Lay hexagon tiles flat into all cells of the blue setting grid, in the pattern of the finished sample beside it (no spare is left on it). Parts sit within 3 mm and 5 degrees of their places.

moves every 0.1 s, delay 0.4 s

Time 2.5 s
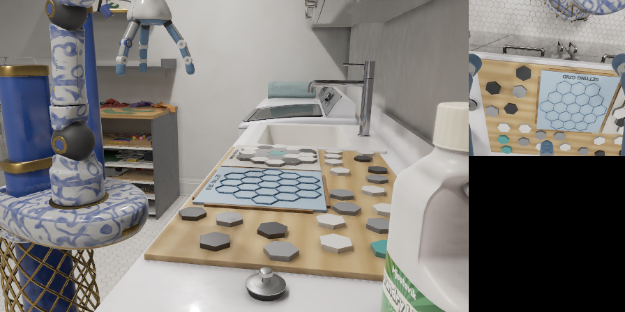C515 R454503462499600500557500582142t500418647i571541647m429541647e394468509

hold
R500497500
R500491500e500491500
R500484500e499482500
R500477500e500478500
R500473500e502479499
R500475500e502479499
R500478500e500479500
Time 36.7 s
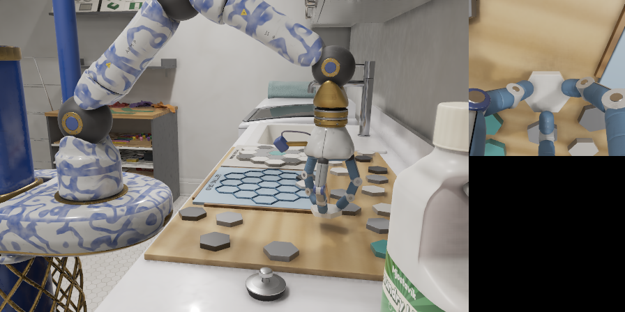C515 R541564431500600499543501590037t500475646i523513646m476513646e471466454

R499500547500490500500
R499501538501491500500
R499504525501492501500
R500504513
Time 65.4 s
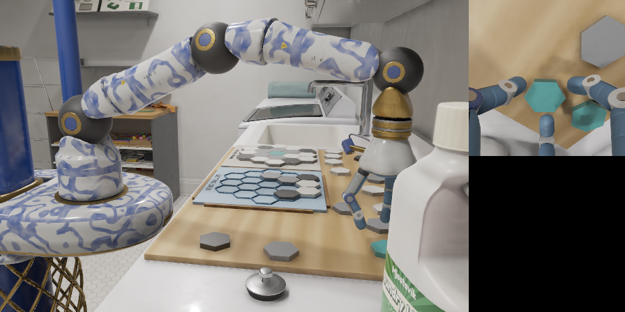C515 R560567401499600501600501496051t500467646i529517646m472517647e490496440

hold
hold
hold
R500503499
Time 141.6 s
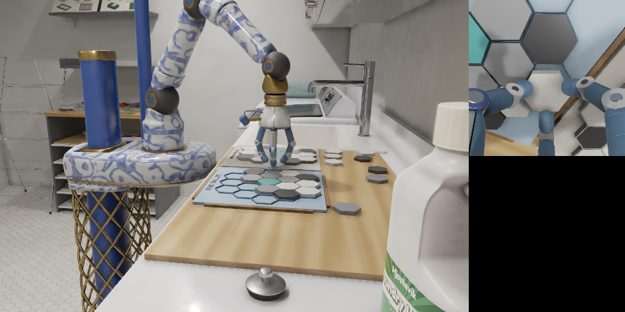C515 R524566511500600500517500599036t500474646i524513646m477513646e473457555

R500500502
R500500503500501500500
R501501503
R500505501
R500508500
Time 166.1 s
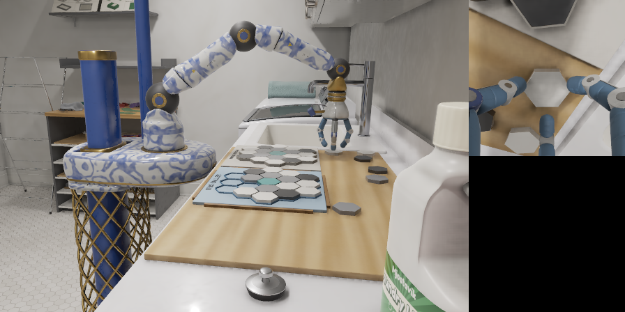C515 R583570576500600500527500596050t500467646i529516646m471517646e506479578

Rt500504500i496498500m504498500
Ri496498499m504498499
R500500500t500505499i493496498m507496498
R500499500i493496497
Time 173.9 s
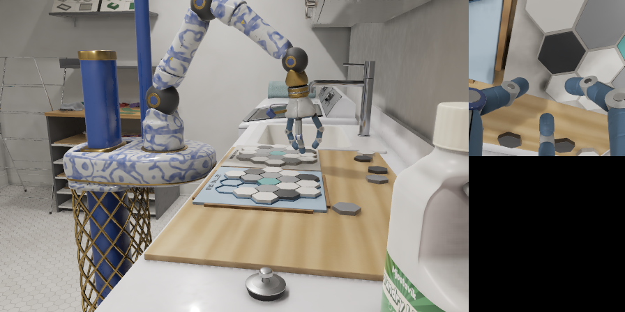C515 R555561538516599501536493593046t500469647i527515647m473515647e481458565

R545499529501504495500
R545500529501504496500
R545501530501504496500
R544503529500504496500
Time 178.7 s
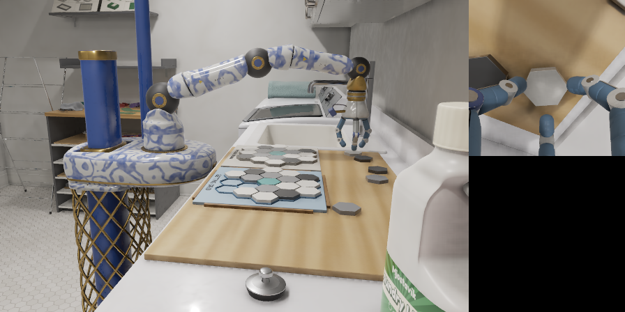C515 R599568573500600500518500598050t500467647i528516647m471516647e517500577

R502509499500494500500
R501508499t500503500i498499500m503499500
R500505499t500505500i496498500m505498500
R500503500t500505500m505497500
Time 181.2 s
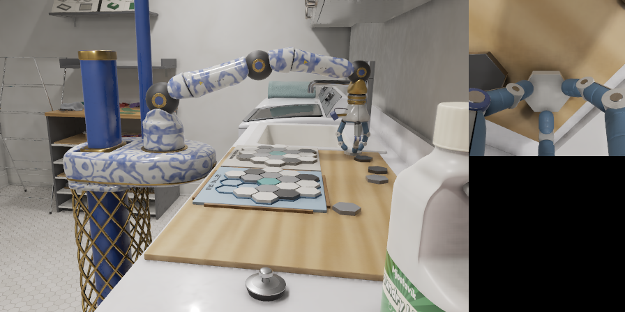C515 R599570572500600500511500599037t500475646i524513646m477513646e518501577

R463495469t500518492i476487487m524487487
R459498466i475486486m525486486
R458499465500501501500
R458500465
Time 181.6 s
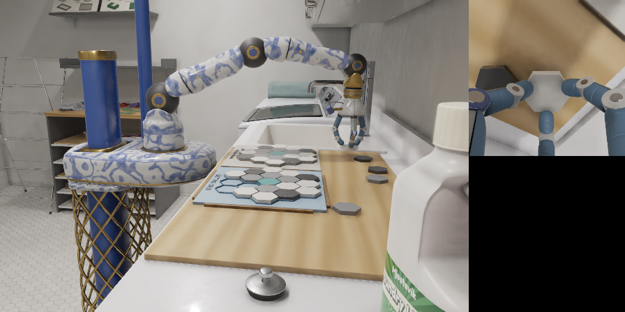C515 R591565566501600500511500599036t500475646i523513646m477513646e511487574

R457500465500501501500
R458500465
R458500464
R458500464500501501500
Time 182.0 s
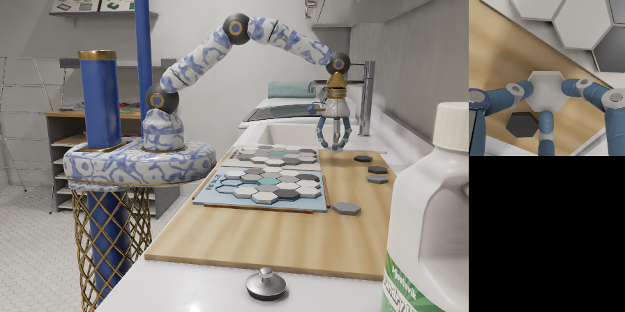C515 R572565551501600500512499599036t500475646i523513646m477513646e498471567

R457499465
R458499465e479488494
R458500464499501501500
R458500465
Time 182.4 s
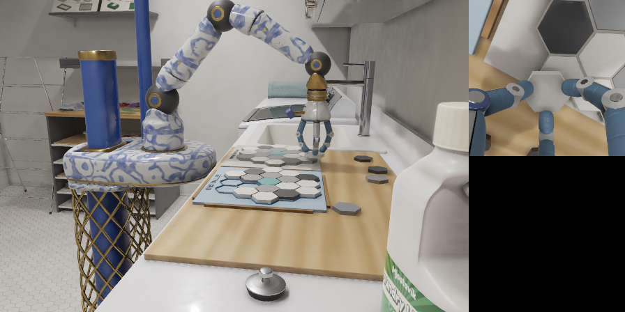C515 R554565536501600501514499599036t500475646i523513646m477513646e487463562

R458500465
R458499465500501500500
R459499465
R457500465500501501500
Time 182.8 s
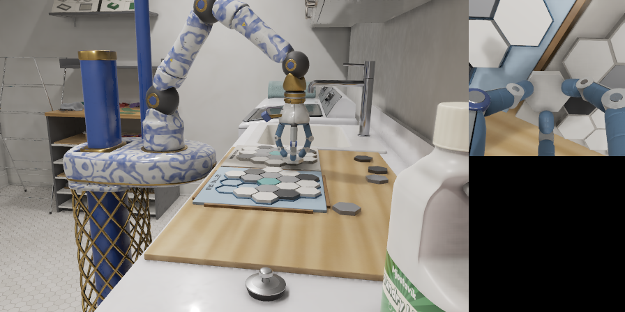C515 R535565521500600500515500599036t500475646i523513646m477513646e477458559

R458500465
R459500465
R462500468
R466500473499501500500
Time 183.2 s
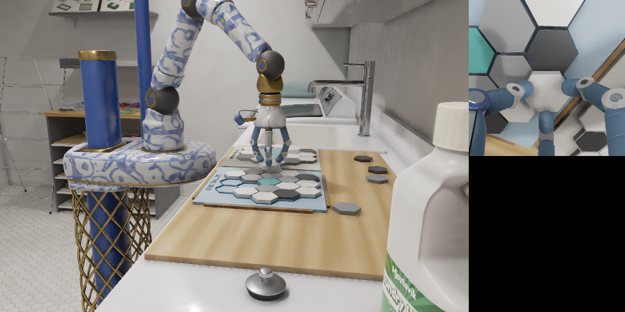C515 R517565506501600501516499599036t500475646i523513646m477513646e469456554

R475502480
R485503488500501501500
R494502494
hold
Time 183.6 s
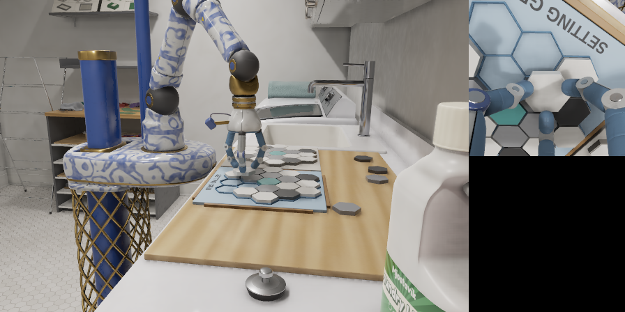C515 R500565493501600500517499599036t500475646i523513646m477513646e464455549

hold
hold
R500502501
R499504501
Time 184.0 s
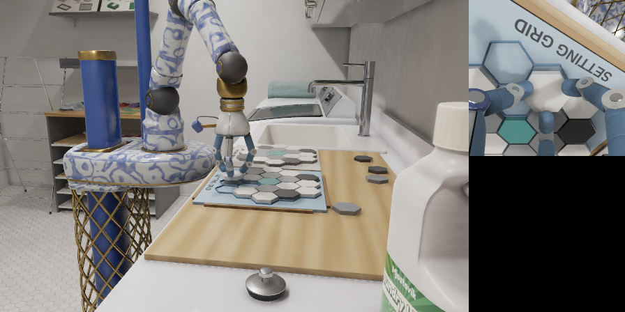C515 R496566489500600501517499598036t500475646i523513646m477513646e463456547

R500505501
R500506501
R500506501
R500504500t500519491
Rt500513494i481490490m519490490
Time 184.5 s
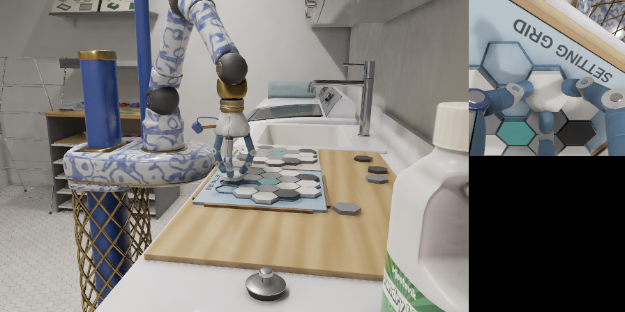C515 R496567490500600500517500598036t500475646i523513646m477513646e464456547

Rt500501498i494497497m506497497
Rt500493501i504503500m496503500
Rt500492501i505504500m494504500
Rt500492502i507505501m493505501
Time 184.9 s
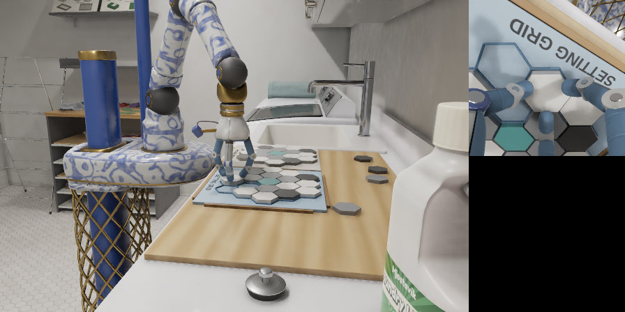C515 R496569490500600501517499598036t500475646i523513646m477513646e464457546

Rt500497501i504502501m496503501
Rm499501500
Rt500501500
Ri499500500
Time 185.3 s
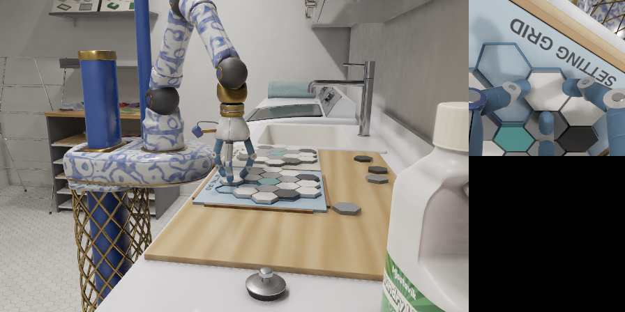C515 R496569490500600501517500598046t500468646i526515646m473515646e464457546

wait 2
R500495500
R500490501t500502499i498499500m502499500
R505486504500502499500t500504499i497498499m503498499
R512484508500503498500t500508498i491495498m508495498
R523487514500504497500t500501500i499499500m501500500
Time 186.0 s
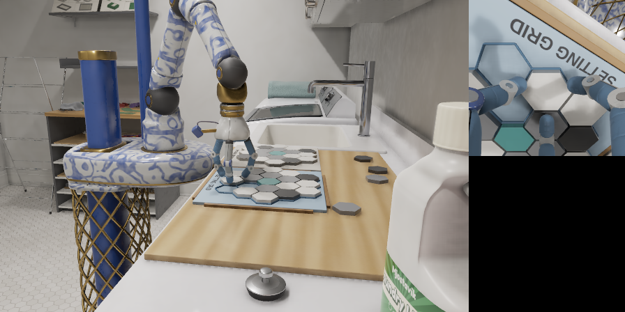C515 R496569490500600501517499598050t500467647i529517647m471517646e464457547

R533492520500506497500t500498501i502501501m499501501
R542496526501506498500
R546498529501506498500
R548499530500506497500
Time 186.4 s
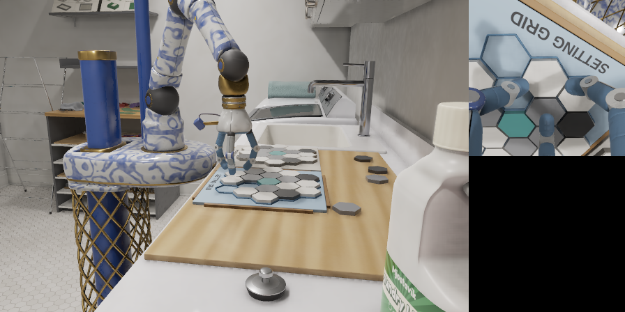C515 R499563492502600500521500598039t500473646i524514645m476514645e463455551

R548500530500506496500
R548500530501506496500
R547500529501505497500
R547500530501505497500
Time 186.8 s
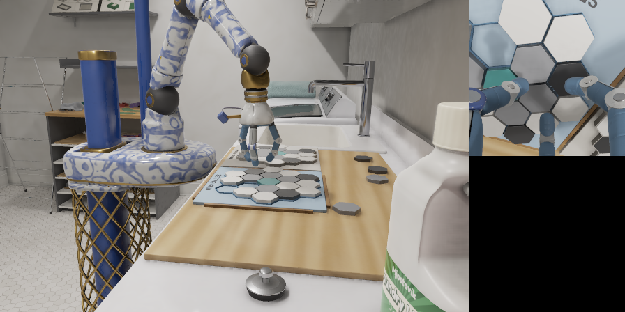C515 R518561503505600500530498596045t500469647i527516647m474515646e469455554

R547500530500506497500
R548500530500506497500
R547499530501506496500e524512512
R547499530501506496500
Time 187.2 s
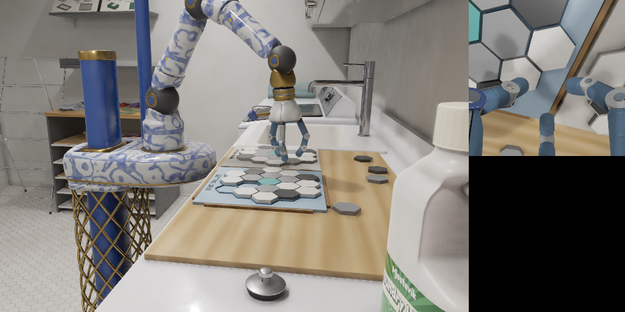C515 R539561516509600500537497593046t500469647i527516647m474515646e477458557

R548500530500506496500
R548500529500506497500
R547500529500505497500
R547502530500505496500
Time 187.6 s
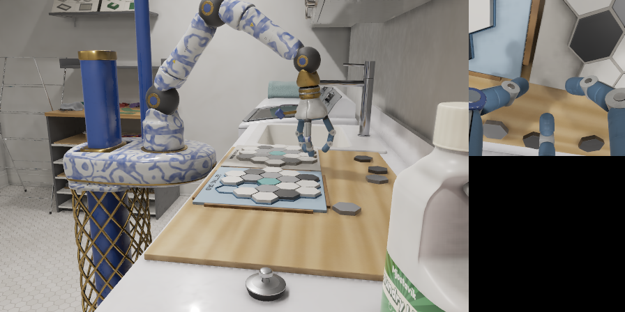C515 R560561528513599500546494589046t500469647i527516647m474515646e488464562

R546504530501506496500
R543507528501506496500
R538510523500506496500
R527510517500505497500
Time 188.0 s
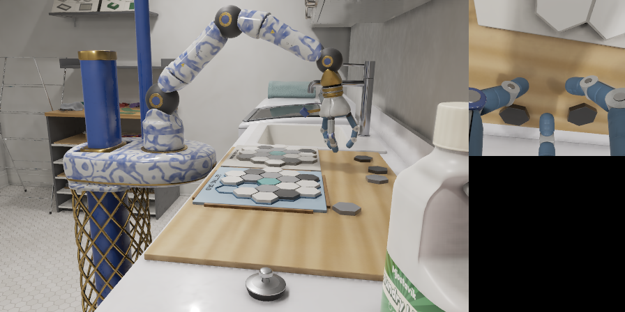C515 R581561541517599498553493585046t500469647i527516647m474515646e499473567

R516510510500503498500
R507506504
hold
hold
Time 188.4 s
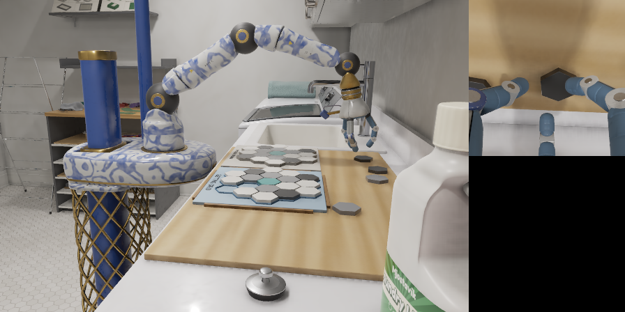C515 R599565552521598497560490579046t500469647i527516647m474515646e509485572

hold
hold
R510502498
R519504496
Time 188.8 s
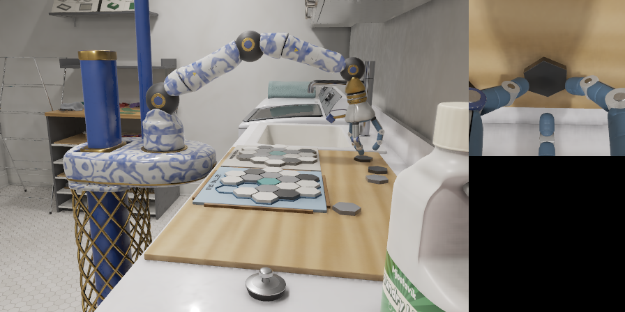C515 R602567554522598496561489578046t500469647i527516647m474515646e510487572

R523506495
R522505496
R515507498500500499500
R508509499
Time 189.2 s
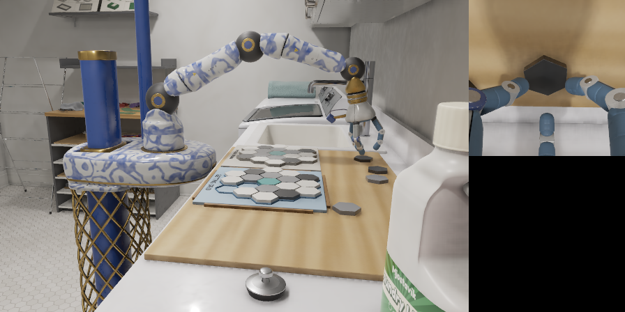C515 R605567553522598496561489578046t500469647i527516647m474515646e514493571

R502507500
R497505501
R491502502
R486500502
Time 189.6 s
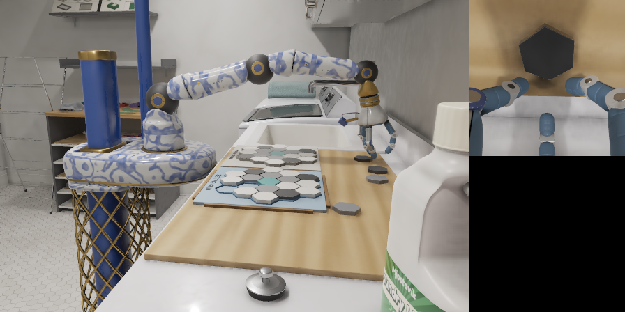C515 R612570551522597496561489578046t500469647i527516647m474515646e519507569

R485499502
R487499502
R492497501
R498495500
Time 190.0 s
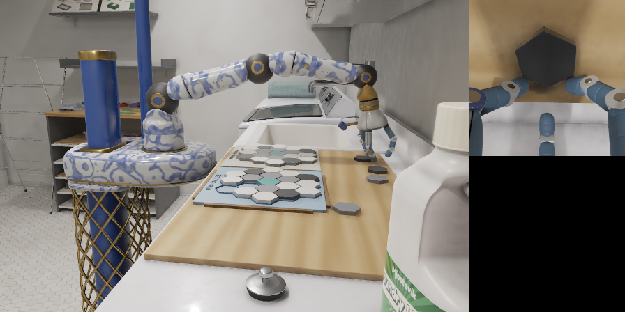C515 R610572552523597496561489578046t500469647i527516647m474515646e516499570

R500492499
R499490500501501500500t500498500i502501500m498501500
R498492500501505502500
R497496501502508504500
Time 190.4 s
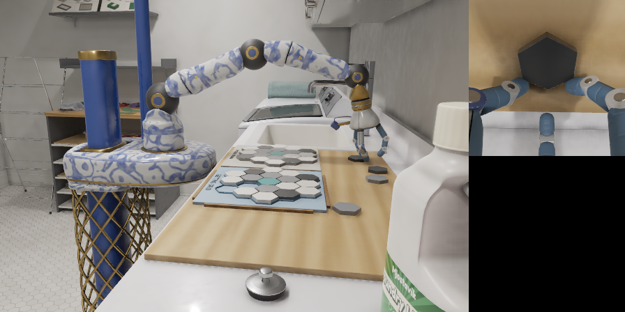C515 R606572553523597496561489578046t500469647i527516647m474515646e514493571

R494500501502511506500
R491500501502513507500
R489499502503513507500
R488500502503513507500
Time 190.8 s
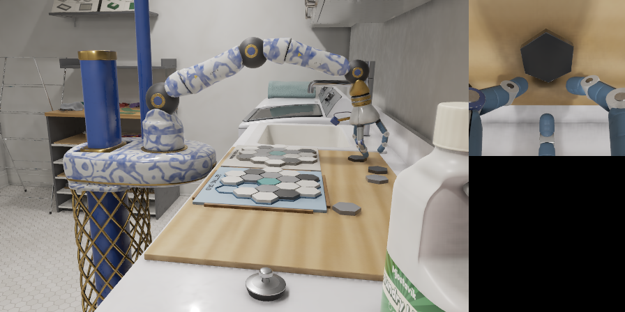C515 R605568553521598496565489575049t500468647i528516647m472516646e514494571

R488500501502514507500
R489500502502513506500
R493500502502511505500
R495500501502508504500
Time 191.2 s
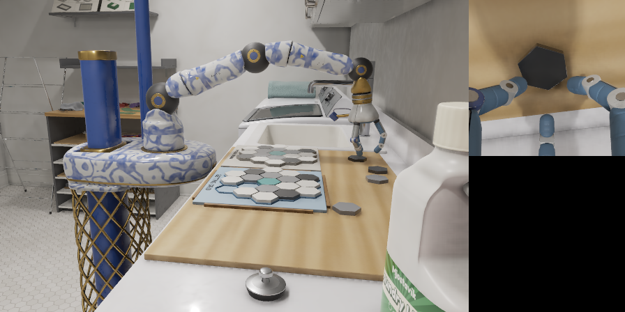C515 R601568553510599497579493561050t500467647i529517647m472516646e515497571

R498501500501504503500
hold
hold
hold
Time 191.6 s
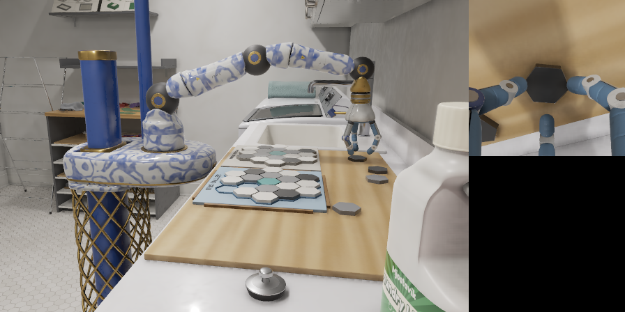C515 R597568554502600499589499546050t500467647i529517647m472516646e516499571

R500504499500503500500
R501508499501506500500
R501509499
R501507500t500503500i497498500m502499500
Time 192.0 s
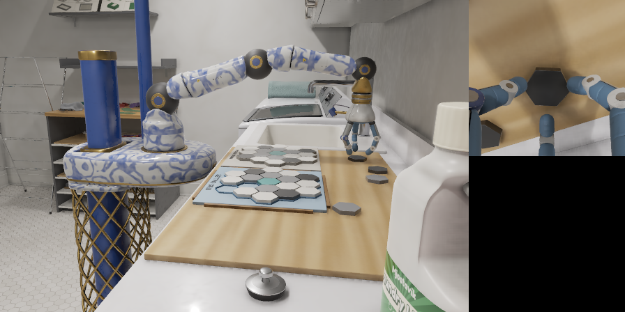C515 R597569554500600500590500544050t500467647i529517647m472516646e517501571

R500505500t500506500i495497500m504498500
R500503500
Rt500500499i500500499m504498500
Rt500505498i493496497m505497498
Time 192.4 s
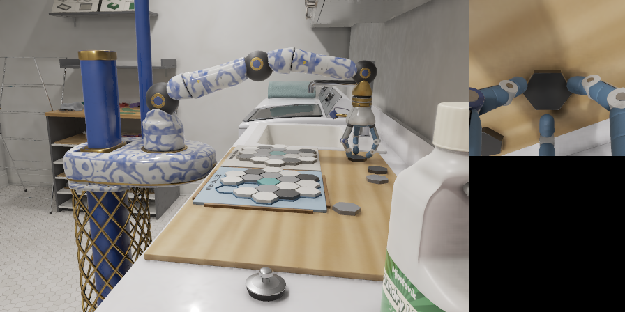C515 R597572554500600501592500539050t500467647i529517647m472516646e518503570

Rt500507498i492494497m506496498
R500500500i492495498
hold
Rm506496498
Rt500504499i493496498m506497498
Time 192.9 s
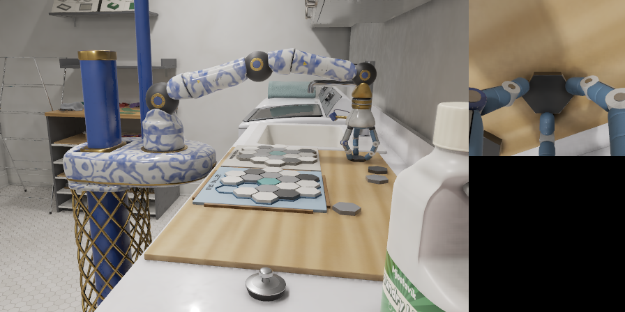C515 R597573554500600501592500539044t500470646i526515646m475515646e518503570

Rt500504498i492495497m507496497
Rt500505498i491495497m508496497
Rt500506498i490494496m509495496
Rt500507498i488494496m510494496
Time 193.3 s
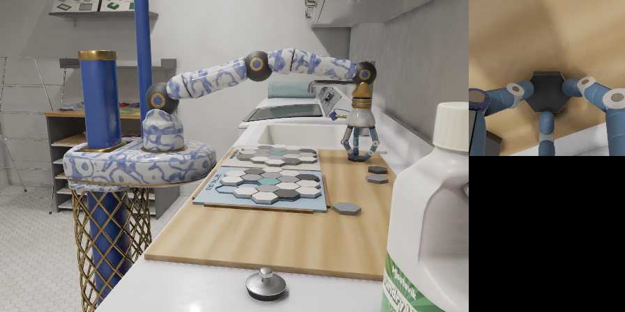C515 R597572554500600501592500539037t500475645i524514646m476513646e518503570

R500501500t500508497i487493495m512494495
hold
R500500500t500509496i485492493m514493494
R500498500t500510496i484491493m515492494
R500496500t500511496i483491492m516491493
R499493499t500512495i482490491m517491492
R495488496t500513495i481489491m518490492
R489484491500501500500t500514494i480489490m519490491
R479485484t500515494i479488490m520489490
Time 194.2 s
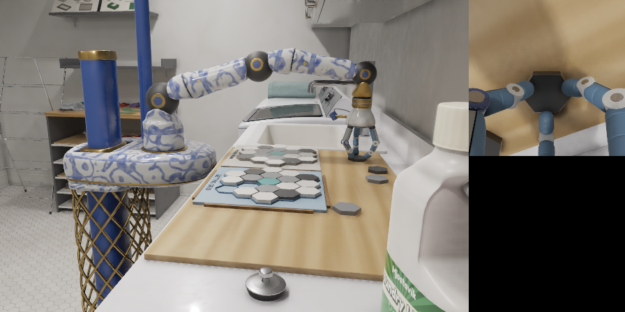C515 R597571554500600501592500539037t500475645i524513646m476513646e517503570

R470489477t500516493i478488489m521489489
R463494471i477487488m522488489e477460498
R459497468499501500500t500517492i476487487m523487488e476463496
R458499467t500518492i475486486m524487487e476469492
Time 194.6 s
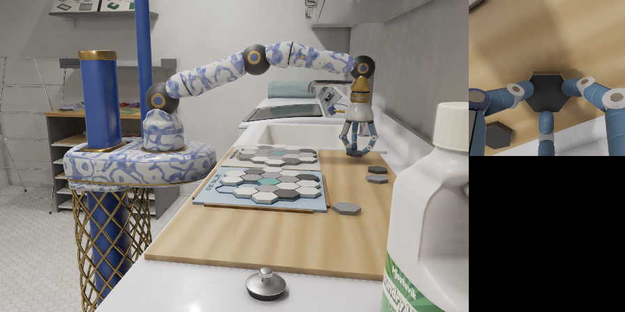C515 R592566550500600501592499538037t500475645i524513646m476513646e513493570

R457500467500501501500
R457500467
R458500467
R458500467
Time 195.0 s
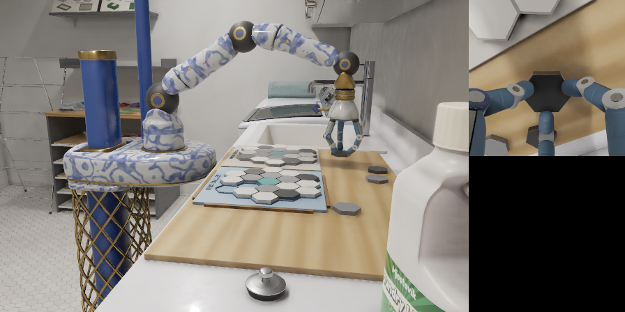C515 R575564537501600500593499538037t500475645i524513646m477513646e503477567

R457499467
R458499467500501500500
R458500467
R457500466500501501500t500516493i477487488m522488489
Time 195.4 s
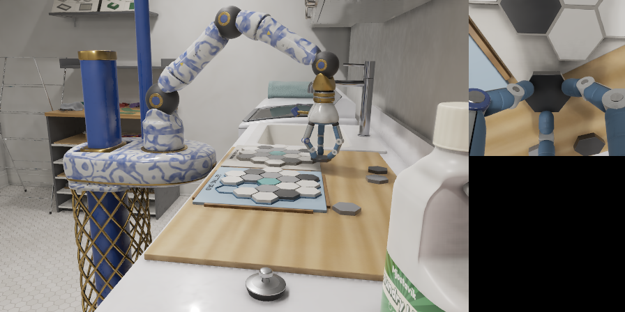C515 R556565523501600500593499537037t500475645i524513646m477513646e493468562

R457500467t500514494i480489490m519489490
R458500467m519490491
R458499467
R458499467499501500500t500516493i478488488m521488489
